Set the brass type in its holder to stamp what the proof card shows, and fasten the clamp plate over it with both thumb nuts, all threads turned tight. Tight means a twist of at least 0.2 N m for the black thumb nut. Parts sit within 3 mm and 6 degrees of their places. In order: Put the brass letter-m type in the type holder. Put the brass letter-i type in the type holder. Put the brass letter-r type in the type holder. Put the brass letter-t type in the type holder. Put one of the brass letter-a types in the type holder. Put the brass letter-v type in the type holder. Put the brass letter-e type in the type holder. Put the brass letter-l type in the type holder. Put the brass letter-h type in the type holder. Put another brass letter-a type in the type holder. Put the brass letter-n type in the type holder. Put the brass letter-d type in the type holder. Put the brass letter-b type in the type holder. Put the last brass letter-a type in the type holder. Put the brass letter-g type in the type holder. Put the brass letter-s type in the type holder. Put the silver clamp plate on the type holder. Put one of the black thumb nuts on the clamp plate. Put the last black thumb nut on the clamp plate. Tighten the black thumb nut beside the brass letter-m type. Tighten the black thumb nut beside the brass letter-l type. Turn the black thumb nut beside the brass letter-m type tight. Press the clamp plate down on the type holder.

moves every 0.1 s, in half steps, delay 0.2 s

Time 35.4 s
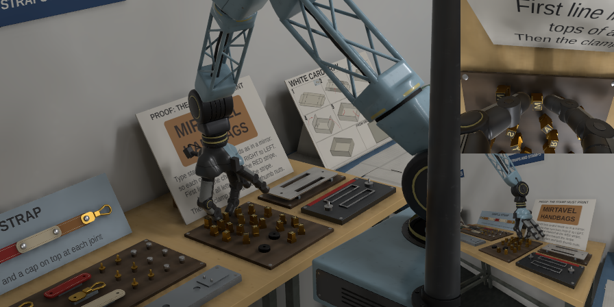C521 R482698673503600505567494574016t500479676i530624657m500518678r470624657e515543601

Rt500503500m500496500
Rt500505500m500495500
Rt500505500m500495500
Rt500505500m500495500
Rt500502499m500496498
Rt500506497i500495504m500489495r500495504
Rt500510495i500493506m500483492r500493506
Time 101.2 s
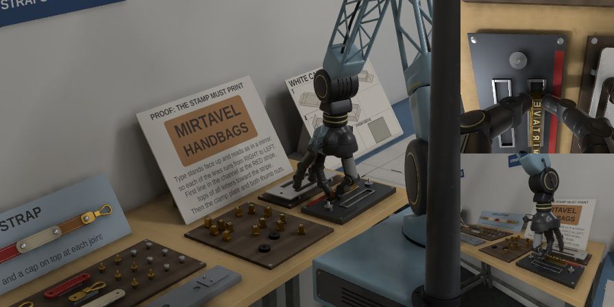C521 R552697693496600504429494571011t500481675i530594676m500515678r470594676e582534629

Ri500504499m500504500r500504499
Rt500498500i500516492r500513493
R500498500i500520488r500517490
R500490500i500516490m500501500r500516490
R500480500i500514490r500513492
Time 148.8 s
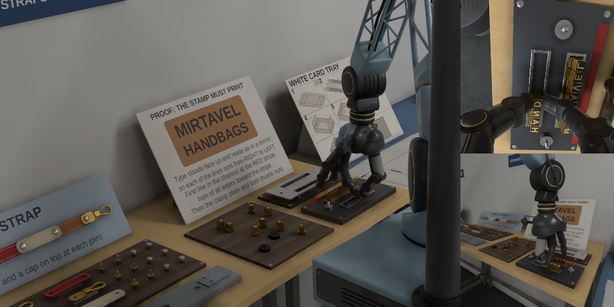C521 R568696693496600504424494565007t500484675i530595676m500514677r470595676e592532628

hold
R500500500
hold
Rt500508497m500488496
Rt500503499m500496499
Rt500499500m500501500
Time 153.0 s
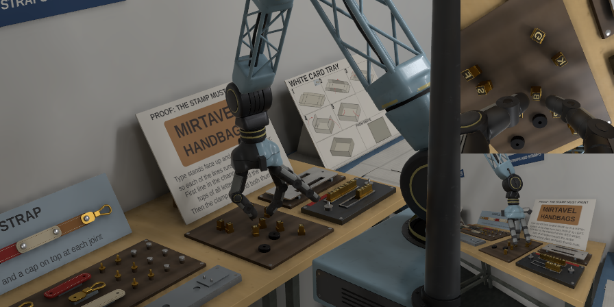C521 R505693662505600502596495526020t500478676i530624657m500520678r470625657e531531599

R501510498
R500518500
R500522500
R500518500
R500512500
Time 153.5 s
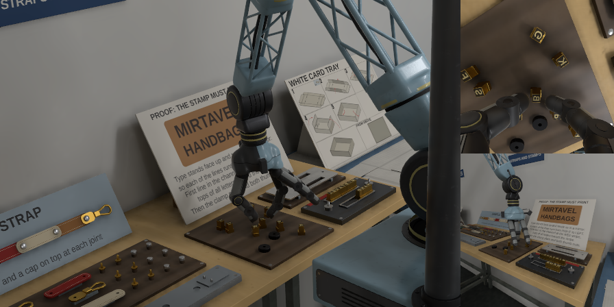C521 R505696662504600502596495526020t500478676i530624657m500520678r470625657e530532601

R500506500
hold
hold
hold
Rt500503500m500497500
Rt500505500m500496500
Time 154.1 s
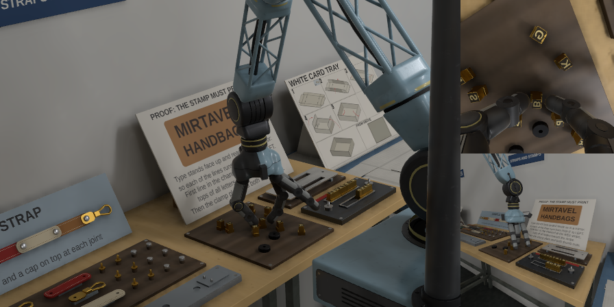C521 R505698662504600502596495526020t500478676i530624657m500520678r470625657e529533602

Rm500496500
Rt500505500m500496500
Rt500505500m500496500
Rt500502500m500496500
Rt500502499i500499501m500496499r500499501
Rt500506497i500494505m500490495r500494505
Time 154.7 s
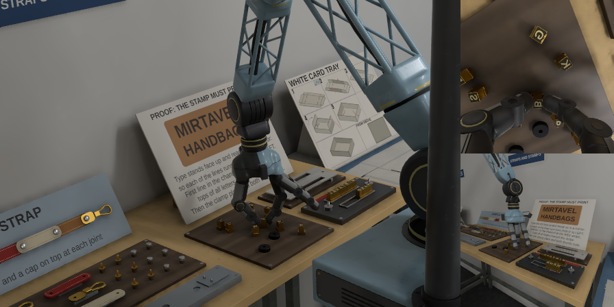C521 R505698662504600502596495526009t500483676i530624657m500516678r470625657e529533602

Rt500511495i500493506m500484492r500493506
Ri500492506m500484493r500492506
R500494500t500511495i500492506r500492506
R500484500t500511496i500492506r500492506
R502470501i500492505r500492505
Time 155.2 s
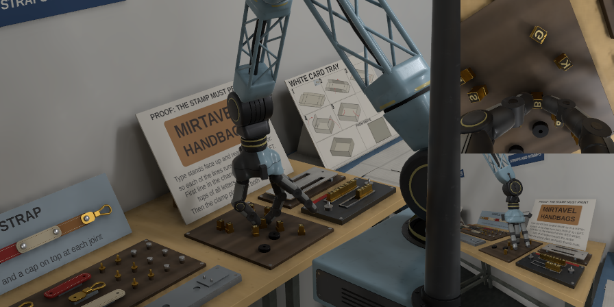C521 R505698662504600502596495526007t500484675i530615664m500514677r470615664e529533602

R502456501i500492505m500484493r500492505
R510456503500490500500i500492505r500492505
R522472509500474500500i500492505r500492505
R540488518500454500500i500492504r500492504
R556498527500436500500
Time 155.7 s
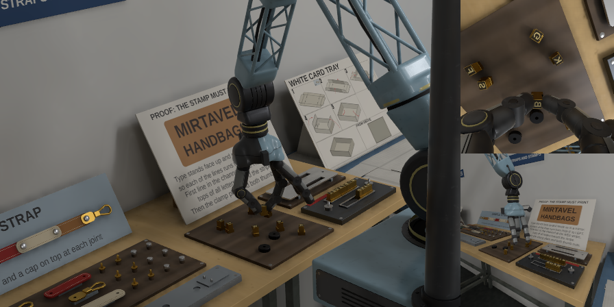C521 R508689663504600502594495535006t500484675i530603672m500514677r470603672e535528598

R566500530500428500500i500495502r500495502
R570502531500430500500
R568502531500434500500
R569502529500436500500
R568500531500438500500
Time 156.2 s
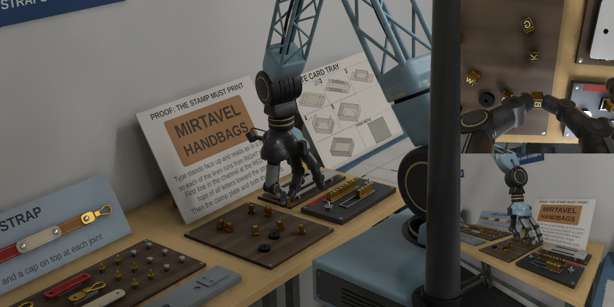C521 R524689671502600505556495583006t500484675i530596676m500514677r470596675e550526606

R568500531500440500500
R566500530500442500500
R564502530500440500500
R564502530500440500500
R564502530500440500500
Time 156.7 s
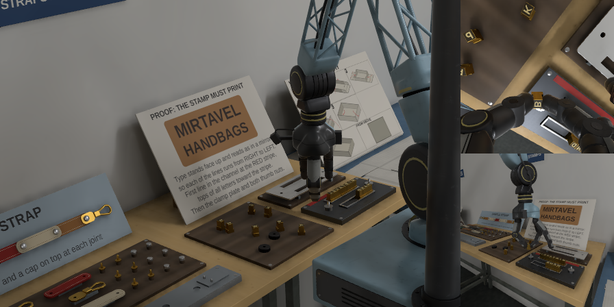C521 R540689678499600506508494599006t500484675i530596676m500514677r470596676e563525612

R564500530500438500500
R563500527500436500500
R561502527500434500500e575510522
R555502525500438500500
R542500521500454500500
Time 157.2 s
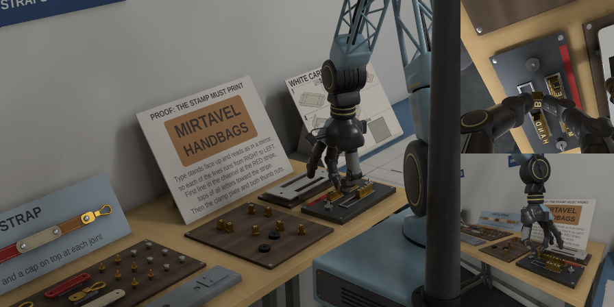C521 R559690687497600504446494584006t500484675i530596676m500514677r470596676e584527620

R524500511500472500500
hold
R502500501
R500500500
R500500500502500501500
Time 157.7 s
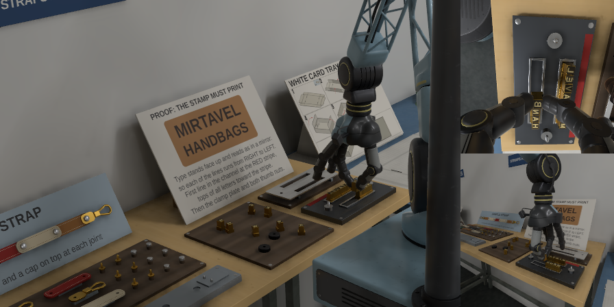C521 R565690690496600504428494569006t500484675i530596676m500514677r470596676e591528622

hold
hold
R499506498499498498500
R499512498
R498522499500498500500
R500526500
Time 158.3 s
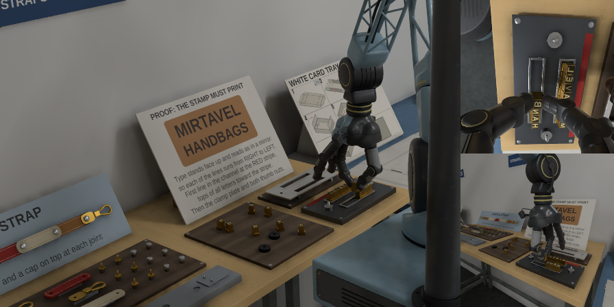C521 R565691690496600504427495568006t500484675i530596676m500514677r470596676e591529622

R502524501
R500516500
R502508501
R503504503
R503502503
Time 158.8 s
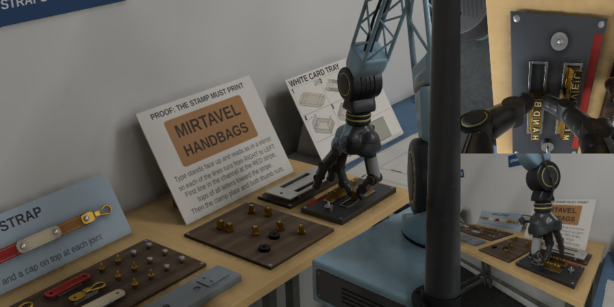C521 R565696690496600504427494568006t500485675i530596676m500514677r470596676e590532626

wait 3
Rt500505498m500492497
Rt500499500m500499500
Rm500501500
hold
Rt500499500m500501500
hold
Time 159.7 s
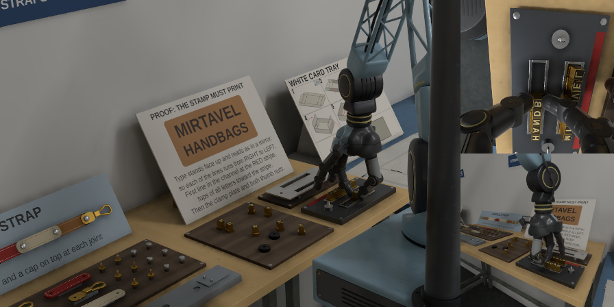C521 R565697690496600504427494568010t500483676i530596676m500516678r470596676e591532626

Rt500495500m500504500
hold
Ri500507497r500507497
Ri500518490r500517490
R500494500t500499500i500519488r500519488
R500486500t500499500i500516489r500518488
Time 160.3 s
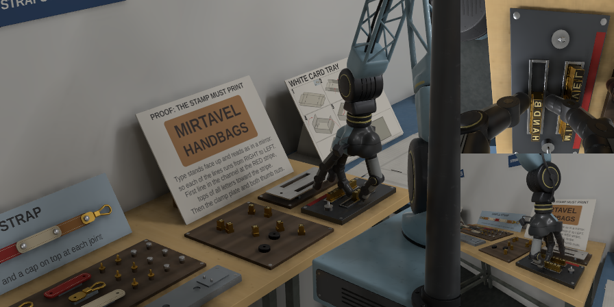C521 R565697690496600504427494568019t500478676i530600674m500520678r470600674e590532627

R499474498500498500500i500512491r500513491
R497464495i500508494r500508494
R488468486498492499500i500506496r500504497
R471482470500482500500
R450494451500472500500i500501499
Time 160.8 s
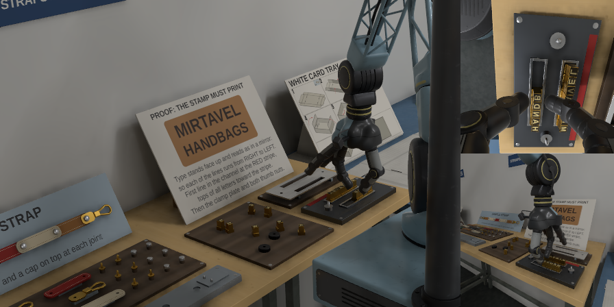C521 R564690689496600504425494566020t500477676i530623658m500520678r470623658e591528621

R433498432500464500500r500501499
R417498414500458500500i500502498
R406500403498456499500
R407500401498456499500
R413500409499456502500
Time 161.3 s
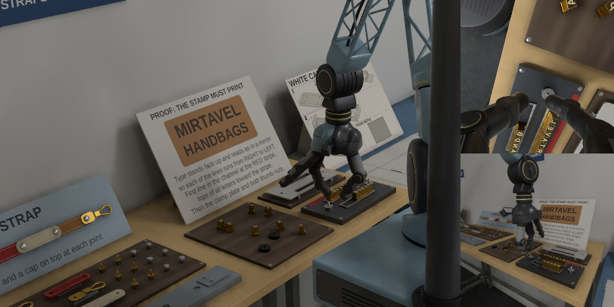C521 R546689670495600503407495537020t500477676i530622659m500520678r470625657e584524614

R428504426499460502500
R448512445498470501500
R464518466498480501500
R482518482
R496512493500496500500
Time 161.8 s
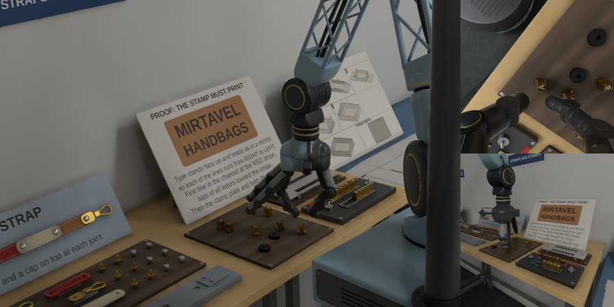C521 R528691652495600501400495506020t500477676i530623659m500520678r470625657e576523612

R501506498
hold
hold
R498504499
R498510499499502502500
R499518502
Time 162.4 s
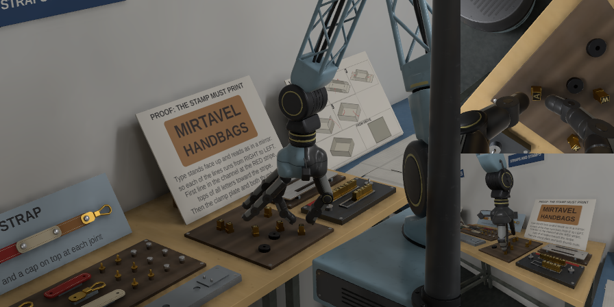C521 R528693651495600501400495504020t500477676i530623659m500520678r470625657e575524613

R502522501
R500520500
R500514500
hold
hold
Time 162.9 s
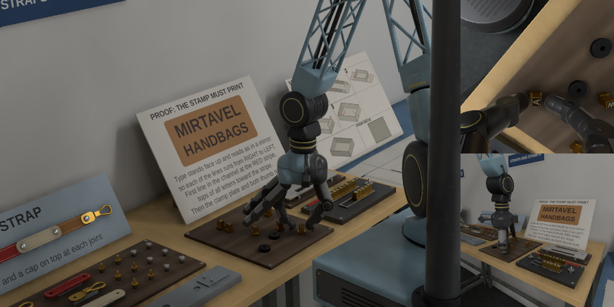C521 R527698651494600500400494505020t500477676i530623659m500520678r470625657e573526617

hold
Rt500503500i500502498m500497500
Rt500505500m500496500
Rt500505500m500496500
Rt500505500m500495500
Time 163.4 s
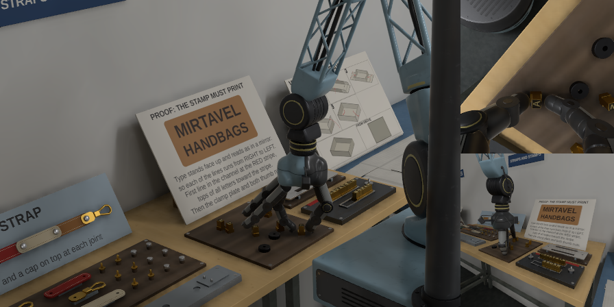C521 R527698651494600501400494505017t500478676i530623659m500519678r470625657e573526617

Rt500505500m500495500
Rt500502500m500495500
Rt500503498i500502498m500495497r500499501
Rt500508496i500498501m500488494r500495505
Rt500512495i500494505m500483492r500493506
Ri500493506m500484493r500491507
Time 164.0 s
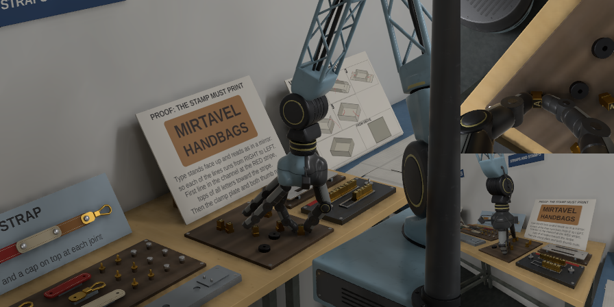C521 R527698651494600501400494505008t500483676i530620661m500514677r470624658e573526617

R500494500i500494504r500491507
R500484500t500510496i500495503r500494504
R500468500i500495503r500497502
R500454500i500492505e528480469
R503456503500512500500e524480468
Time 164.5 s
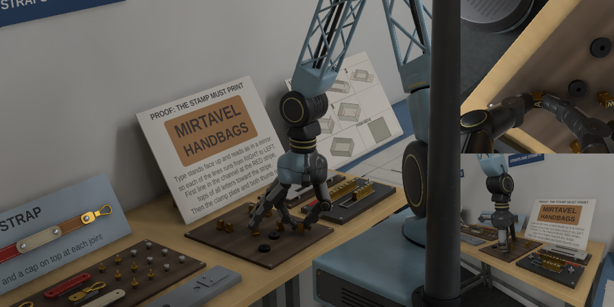C521 R527696651494600501400494505007t500484675i530610669m500514677r470608670e573526616

R508474509500530500500i500494504
R514490515498552499500
R521498521498576499500
R527500527500596500500i500501499r500502499
R532500533500606500500
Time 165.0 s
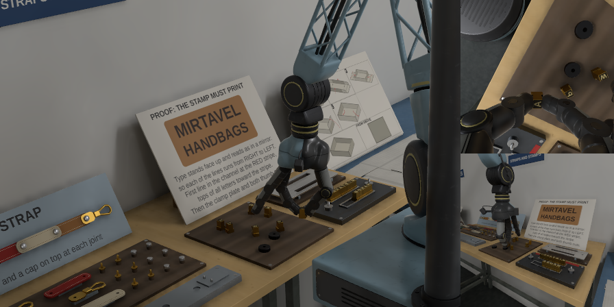C521 R531689654495600502409494541007t500484675i530602674m500514677r470606672e575521608

R535500538500610500500
R536502540500610500500i500498501
R537502538501610498500
R537502536501610498500
R537500538501610498500i500498501
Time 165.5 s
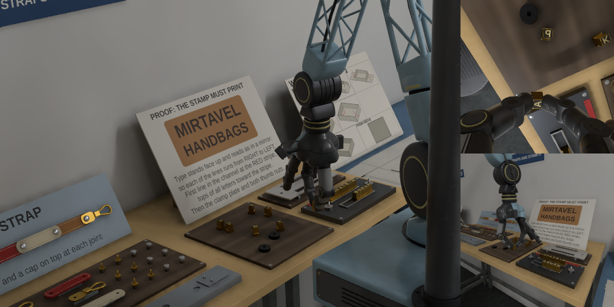C521 R540689664498600505487495599007t500484675i530601674m500514677r470607671e568521606

R536502540501610498500
R537502538501610498500
R537502538501610498500i500498501e467514513
R537502538501610498500
R537502538501610498500
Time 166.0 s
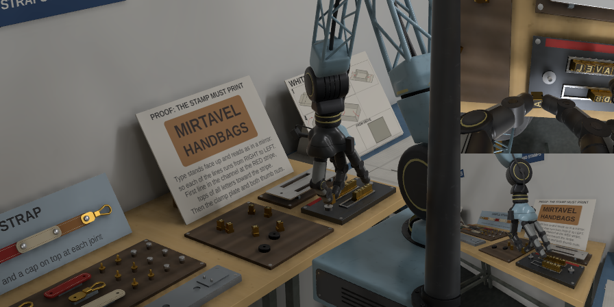C521 R550689674503600503578496562007t500484675i530599675m500514677r470608671e558524608

R534502539501610498500
R535502538501610498500
R533502535501602498500
R527502529501592498500
R521502521501572498500
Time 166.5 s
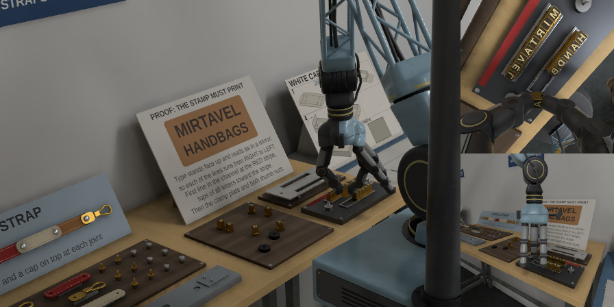C521 R559690684504600498594495466007t500484675i530598675m500514677r470608671e548530613

R512500514502546499500
R508500507502524499500
R504498501500510500500
R500500500
hold
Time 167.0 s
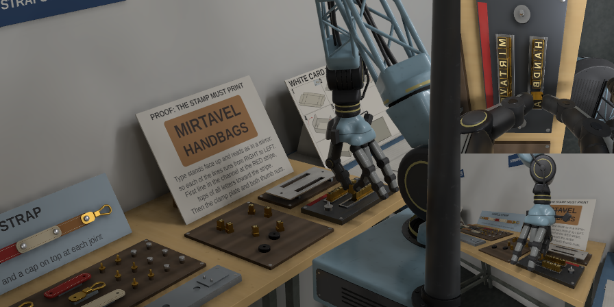C521 R562690687504600497573495432007t500484675i530598675m500514677r470608671e544533616

hold
R500504500500500500500
R499512502500502500500e503504509
R499522502
R500528500
R500526500
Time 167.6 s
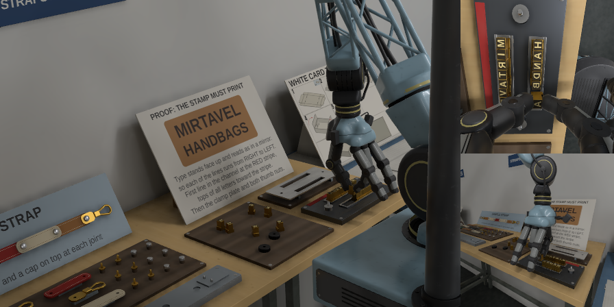C521 R562692687504600497572495431007t500484675i530598675m500514677r470608671e544534618

R500516500
R501508502
R503504503
hold
R502500501
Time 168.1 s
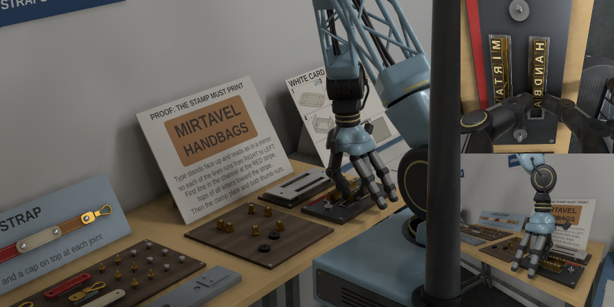C521 R562697688504600497572495431007t500484675i530598675m500514677r470608671e544537621

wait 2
Rt500505498m500492497
Rt500501500m500499500
Rt500499500m500501500
hold
Rt500499500m500500499
Rt500499500m500501500
Rt500496500m500504500
Rt500495500m500504500
Ri500505497r500503498
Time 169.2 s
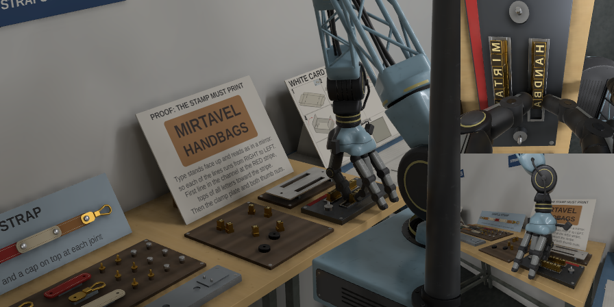C521 R563697688504600497572495431011t500482676i530598675m500516677r470608671e544537621

Rt500498500i500515491r500509494
R500496500i500516490r500512491
R500486500i500515489r500510492
R498474499i500512490m500501501r500509493
R496464499t500499500i500509492r500505496
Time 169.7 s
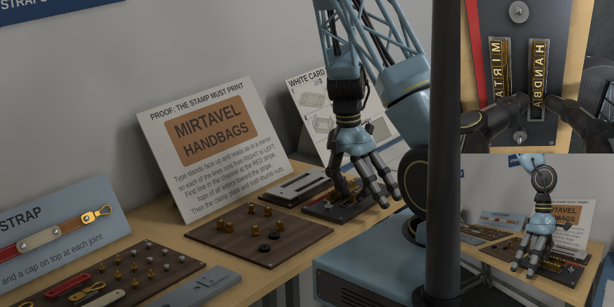C521 R563697688504600497572495431019t500478676i530613667m500520677r470616664e544536620

R484466499500496500500i500506495r500505495
R465480498500490500500
R441492495500484500500i500502499r500503497
R416498494500478500500
R394498491500472500500
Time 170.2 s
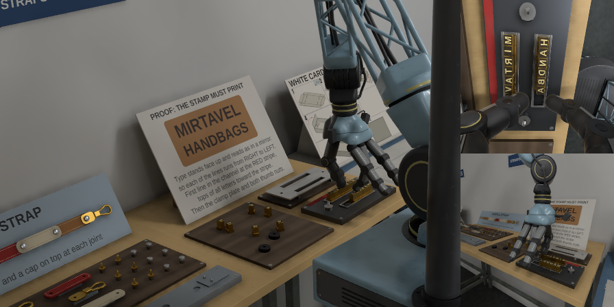C521 R557690687504600497576495435021t500477676i530624657m500521678r470620661e542533614

R376500490500468500500r500505496
R364500488500468500500
R362500488500468500500r500503497
R369500490500468500500
R386500491499470502500
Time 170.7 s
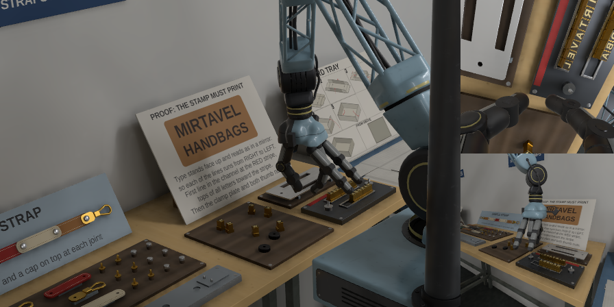C521 R530689685505600498589495455021t500477676i530625657m500521678r470624658e533535609

R408506493499476502500
R433514494499482502500
R456516495499488502500
R480516498501494502500
R494512500
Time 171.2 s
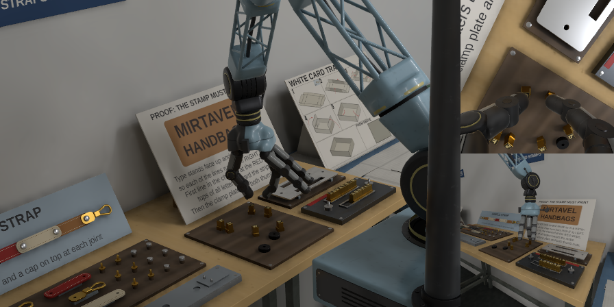C521 R502691683505600499597494478021t500477676i530625657m500521678r470625657e522539606

hold
hold
hold
hold
R502504501
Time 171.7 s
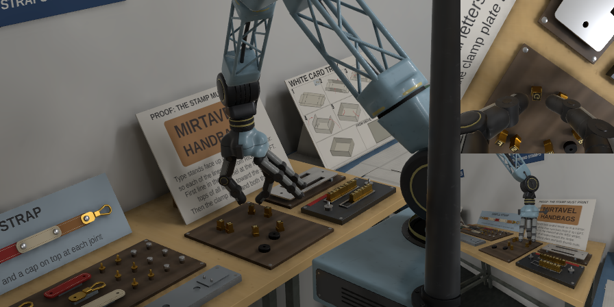C521 R499693682505600500598495480021t500477676i530625657m500521678r470625657e521541606

R502510501
R500518500e500508513
R500522500
R502520501
R500514500
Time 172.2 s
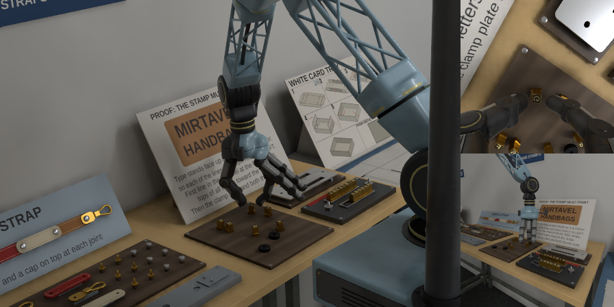C521 R499696682504600499598496480021t500477676i530625657m500521678r470625657e521542608

hold
hold
hold
Rt500503500m500496500
Rt500505500m500494500
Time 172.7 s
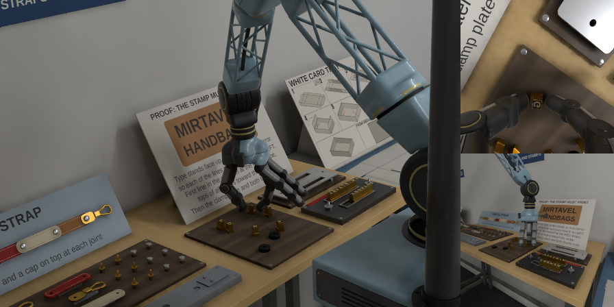C521 R499698682504600500598496480021t500477676i530625657m500521678r470625657e520543609

Rt500505500m500494500
Rt500505500m500494500
Rt500505500m500494500
Rt500501500m500498499
Rt500504498i500499501m500492496r500498502
Rt500508496i500495504m500486493r500493506
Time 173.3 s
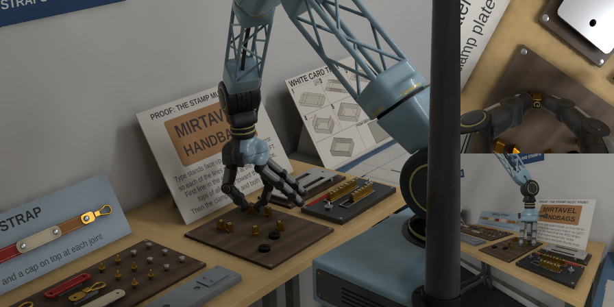C521 R499698682504600500598496480009t500482676i530625657m500514679r470625657e520543609

Rt500511495i500492507m500482492r500493506
Ri500493506r500492506
R500494500i500492506r500492506
R500484500i500491506r500492506
R502468499i500493505r500492505
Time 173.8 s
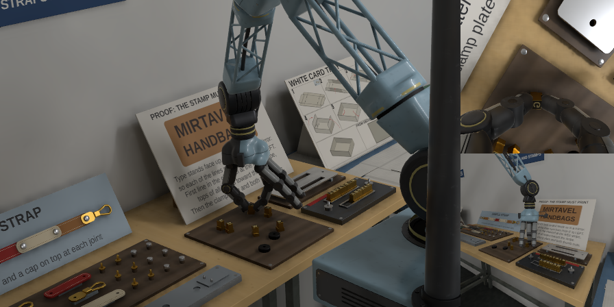C521 R499698682504600500598496480007t500483675i530618663m500513678r470618663e520543609

R502454499i500492505r500492505
R513456500498502499500i500492505r500492505
R531474501498508499500r500492505
R558492503500516500500i500495502r500492504
R584498504500524500500
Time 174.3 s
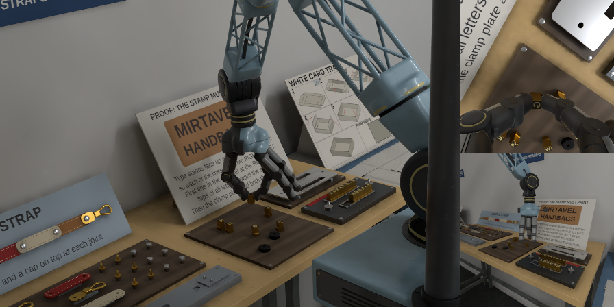C521 R501689682504600499598495479006t500483675i530604672m500513678r470604672e524538605

R611500504500530500500i500496502r500496501
R634504505498534499500i500495502r500497501
R645504504499534498500
R645504504501534498500
R630504504501534498500
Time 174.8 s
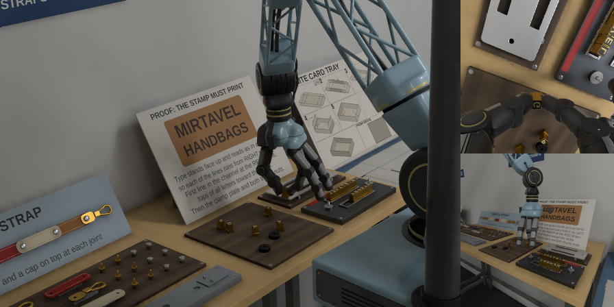C521 R529689684504600498589496455006t500483675i530597675m500513678r470596676e535534609

R610502504500530500500
R580502503500522500500
R552500501501514498500
R527500500499508498500
hold
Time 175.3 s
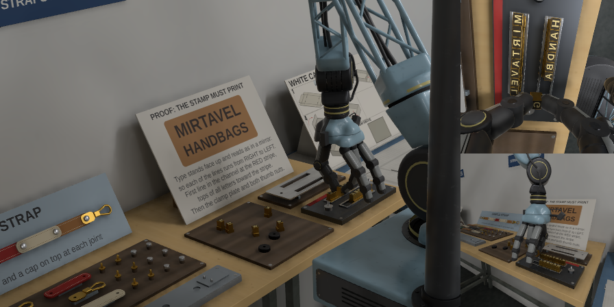C521 R558690685503600497575496434006t500483675i530595676m500513678r470595676e544532614

R502500501
R500500500501500498500
hold
hold
R500504500502498501500
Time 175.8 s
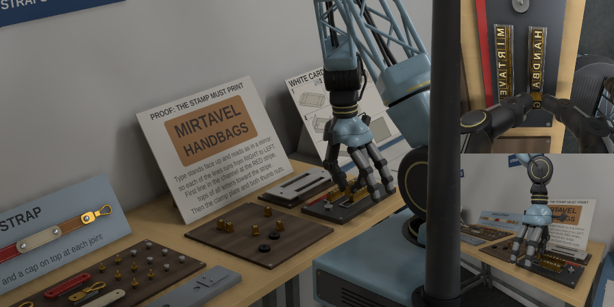C521 R560690685504600497573495432006t500483675i530595676m500513678r470595676e543533614

R502512501
R500522500
R499528502
R499524502
R502516501
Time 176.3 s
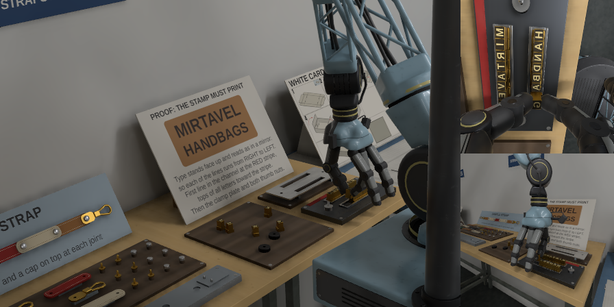C521 R560694685504600497574495433006t500483675i530595676m500513678r470595676e543534617

R502508501
R503504503
hold
hold
hold
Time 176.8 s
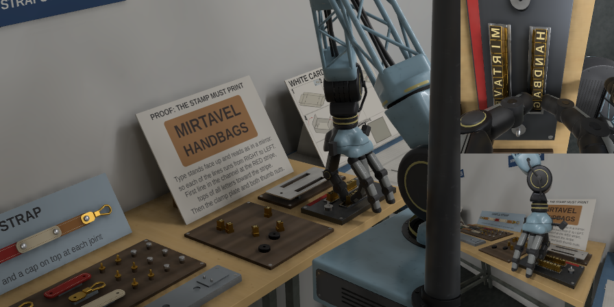C521 R561697685504600497574495433006t500483675i530595676m500513678r470595676e543536619

Rt500505498m500491497
Rt500500501m500499500
Rt500499500m500501500
hold
Rt500499499m500501499
hold
Rt500495500i500502499m500505500r500502499
Rt500494500i500515492m500506500r500514492
Rt500496500i500517491r500517491
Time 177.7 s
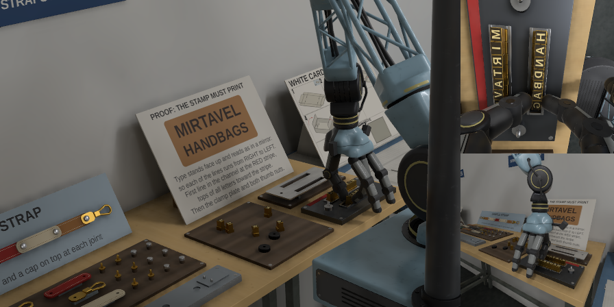C521 R561697686504600497574495433011t500481675i530595676m500515678r470595676e543536619

Rt500499500i500516490m500502500r500516490
R500494500i500515489r500514491
R500486500i500512491r500512491
R498474499499498502500i500509493r500509493
R496464499e515478477
